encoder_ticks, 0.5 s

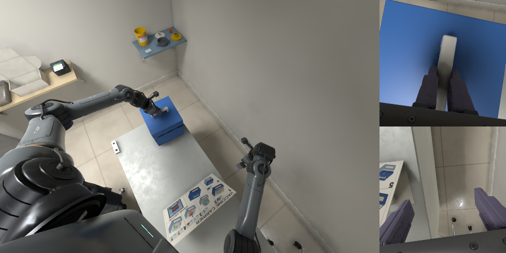R joints 17 -5 -13 79 3 -95 114, 521 -121 290, 1 3 -100, 97 -24 1, 94. L joints 12 67 -35 83 -43 -8 -121, 467 491 285, 39 -17 -91, -40 -92 0, 20. Torso joints 740. Base. Camera 208 37 1071, 34 26 -91, 61 -80 0
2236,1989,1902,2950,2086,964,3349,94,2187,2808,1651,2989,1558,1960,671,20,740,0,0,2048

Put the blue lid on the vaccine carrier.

2236,1989,1902,2949,2086,964,3349,94,2190,2799,1645,2972,1563,1965,655,1,740,0,0,2048
